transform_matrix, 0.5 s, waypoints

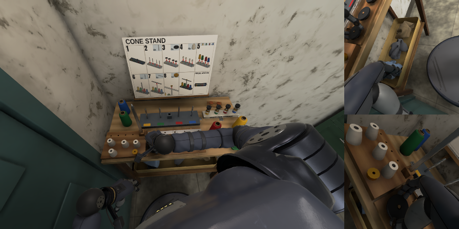R 402 -109 30, -1 -1 -100, 100 3 -1, 49, tips 15 14 125, 24 79 126, 6 78 125, -10 40 63, -21 39 57. L 267 97 -22, -13 25 -96, -34 90 28, 96, tips 15 12 123, 21 -106 124, 4 -106 125, -13 -107 122, -28 -104 102. Base. Head -33 52. Camera 113 -40 661, 52 -33 -79, -54 -84 0
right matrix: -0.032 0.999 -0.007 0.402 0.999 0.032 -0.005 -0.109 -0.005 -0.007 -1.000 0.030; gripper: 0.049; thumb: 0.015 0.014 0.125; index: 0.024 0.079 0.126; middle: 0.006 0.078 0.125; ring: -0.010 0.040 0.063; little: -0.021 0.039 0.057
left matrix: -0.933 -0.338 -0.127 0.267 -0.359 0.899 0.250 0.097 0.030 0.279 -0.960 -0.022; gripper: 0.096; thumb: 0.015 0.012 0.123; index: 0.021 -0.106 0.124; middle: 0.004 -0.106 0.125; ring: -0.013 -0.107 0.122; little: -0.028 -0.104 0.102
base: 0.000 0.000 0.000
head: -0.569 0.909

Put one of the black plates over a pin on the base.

right matrix: -0.035 0.999 -0.006 0.425 0.999 0.035 0.002 -0.134 0.002 -0.006 -1.000 0.092; gripper: 0.034; thumb: 0.016 0.029 0.123; index: 0.023 0.070 0.125; middle: 0.006 0.070 0.123; ring: -0.010 0.041 0.058; little: -0.021 0.040 0.053
left matrix: -0.933 -0.337 -0.127 0.267 -0.359 0.899 0.250 0.097 0.030 0.279 -0.960 -0.021
head: -0.566 0.910
